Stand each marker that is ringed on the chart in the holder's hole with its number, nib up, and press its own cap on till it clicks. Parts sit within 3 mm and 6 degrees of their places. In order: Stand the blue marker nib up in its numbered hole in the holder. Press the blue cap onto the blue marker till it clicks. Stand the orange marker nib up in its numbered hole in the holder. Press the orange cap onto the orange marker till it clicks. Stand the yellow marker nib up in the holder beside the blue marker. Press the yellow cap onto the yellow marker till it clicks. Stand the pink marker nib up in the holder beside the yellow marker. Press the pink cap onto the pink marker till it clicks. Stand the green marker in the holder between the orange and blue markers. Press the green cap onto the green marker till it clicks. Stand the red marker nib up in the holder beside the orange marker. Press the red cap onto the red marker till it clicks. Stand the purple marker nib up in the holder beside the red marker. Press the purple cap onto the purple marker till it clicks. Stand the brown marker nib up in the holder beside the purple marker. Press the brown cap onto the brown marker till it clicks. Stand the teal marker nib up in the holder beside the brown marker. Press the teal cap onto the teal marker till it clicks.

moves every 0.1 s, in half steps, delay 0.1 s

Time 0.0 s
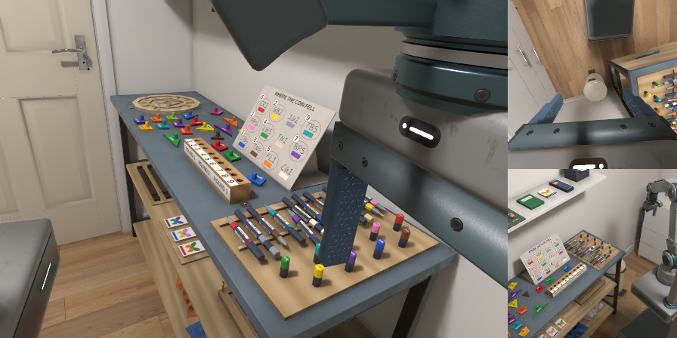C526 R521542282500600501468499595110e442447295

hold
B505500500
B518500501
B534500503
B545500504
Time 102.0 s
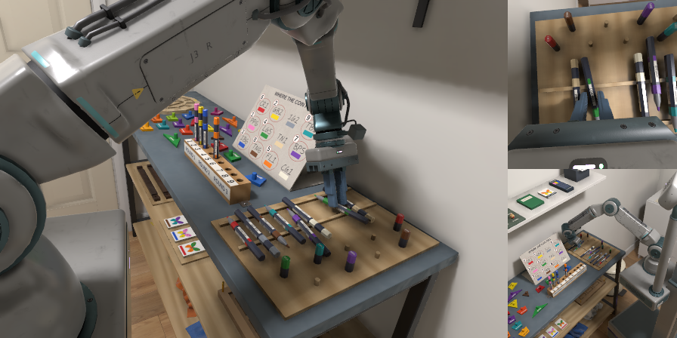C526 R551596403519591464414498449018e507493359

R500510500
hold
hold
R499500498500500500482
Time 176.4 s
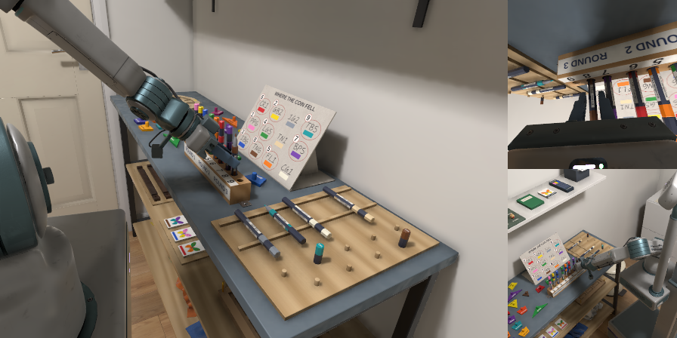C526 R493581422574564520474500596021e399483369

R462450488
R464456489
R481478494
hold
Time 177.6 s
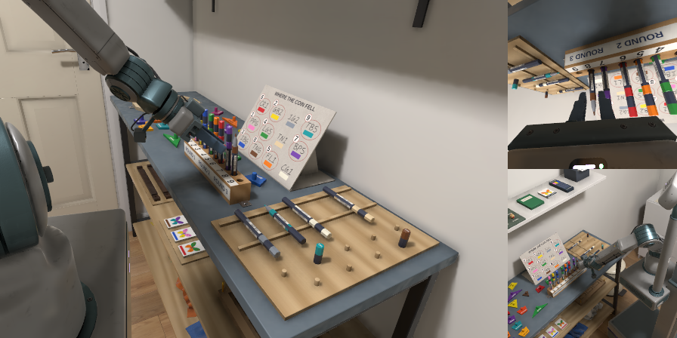C526 R486573420574564520474500596021e407469360

Re552476499
R502500499e553478500
Re553480500
Re555482500
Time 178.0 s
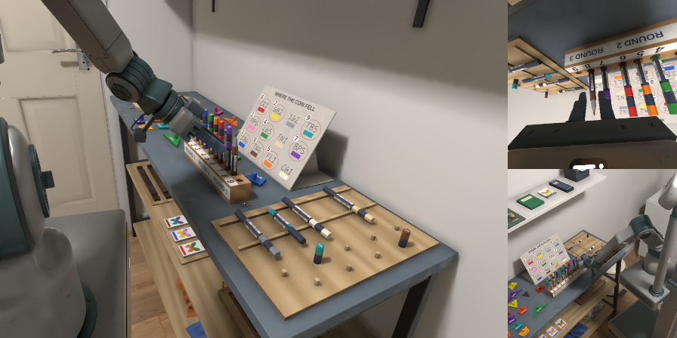C526 R486573420574564520474500596021e419464360

Re555486500
Re553488500
R501498502e553490500
Re551492501
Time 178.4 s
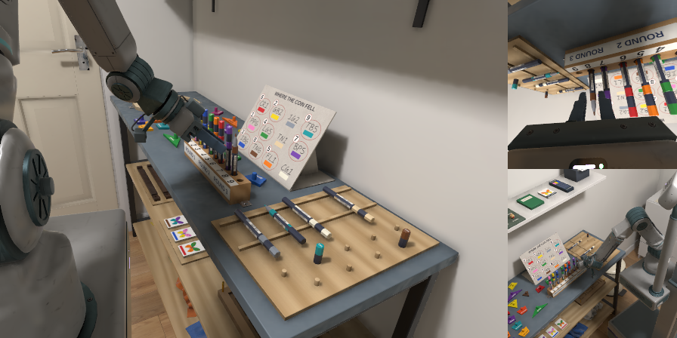C526 R486573420574564520474500596021e430462360

Re551494499
R501502491501500502505e543494496
R506504470499498504500e528488484
R519506447496496508500
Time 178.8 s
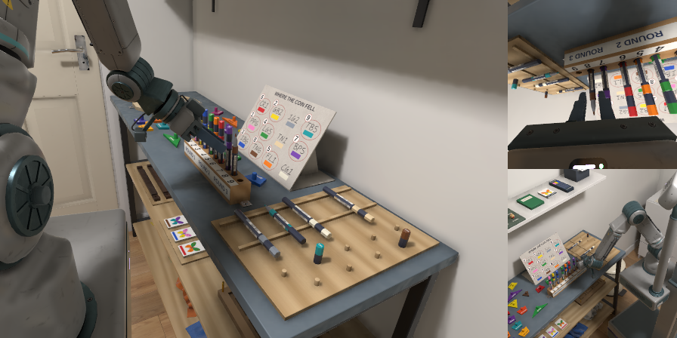C526 R486573419574565520474500596026e439460358

R543508428495496517500
R563512421493494524500
R581512429492492526500
R590510443492492526500
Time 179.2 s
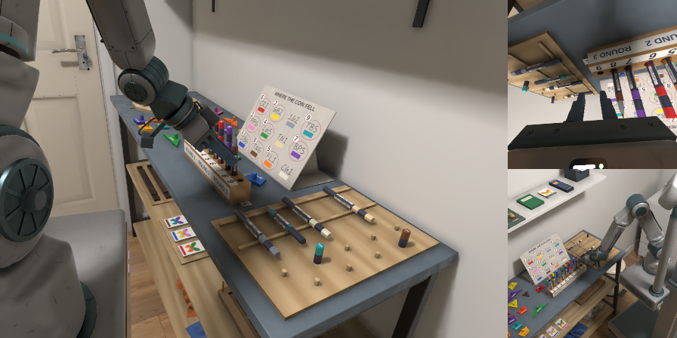C526 R496575404564574520469500595026e448454348

R597510455492492524500
R597510464492494524500
R590508473491494522500
R582506480491494518500
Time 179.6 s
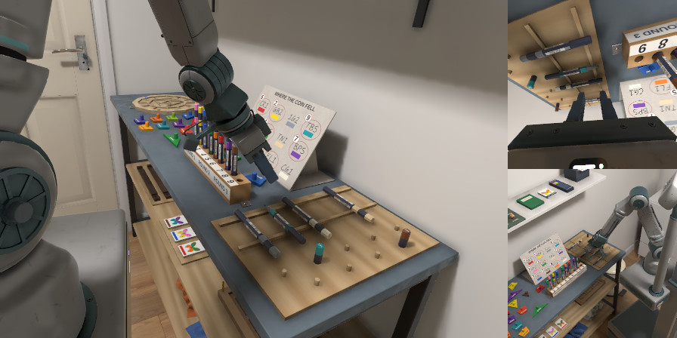C526 R517577395548586518465499594026e461453344

R580506480493494517500
R583506482491494518500e597516462
R588506478492492520500e593522463
R593506476491492522500e595530462
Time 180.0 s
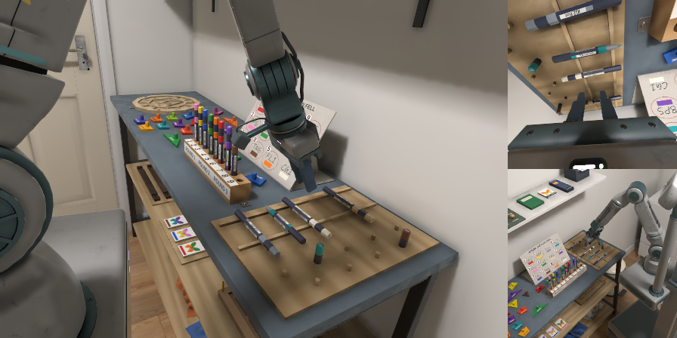C526 R535578391535592515461500592026e481457337

R600508471489492523500e601542460
R604508470489492523500e599552463
R603508468489492523500
R599508463489492523500
